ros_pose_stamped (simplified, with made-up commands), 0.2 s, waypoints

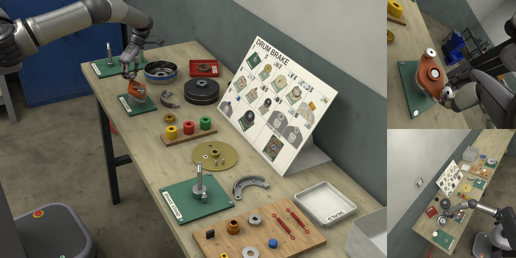R 489 -89 95, 0 -1 -100, -96 -28 0, 22, tips 14 20 104, 20 56 105, 5 55 105, -8 37 47. Base. Camera -152 -1407 898, 47 66 -59, 82 -58 0
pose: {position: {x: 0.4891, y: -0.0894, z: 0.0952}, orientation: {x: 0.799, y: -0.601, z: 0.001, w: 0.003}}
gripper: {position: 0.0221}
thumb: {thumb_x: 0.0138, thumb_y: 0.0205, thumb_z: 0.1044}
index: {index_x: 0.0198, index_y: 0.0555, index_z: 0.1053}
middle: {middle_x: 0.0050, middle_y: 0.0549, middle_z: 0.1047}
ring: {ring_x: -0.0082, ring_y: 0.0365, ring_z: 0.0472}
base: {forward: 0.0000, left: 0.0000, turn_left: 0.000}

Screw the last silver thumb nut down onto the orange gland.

pose: {position: {x: 0.4896, y: -0.0892, z: 0.0944}, orientation: {x: 0.897, y: -0.443, z: 0.000, w: -0.001}}
gripper: {position: 0.0261}
thumb: {thumb_x: 0.0138, thumb_y: 0.0180, thumb_z: 0.1044}
index: {index_x: 0.0198, index_y: 0.0580, index_z: 0.1053}
middle: {middle_x: 0.0055, middle_y: 0.0575, middle_z: 0.1046}
ring: {ring_x: -0.0082, ring_y: 0.0366, ring_z: 0.0472}
base: {forward: -0.0001, left: -0.0001, turn_left: 0.000}
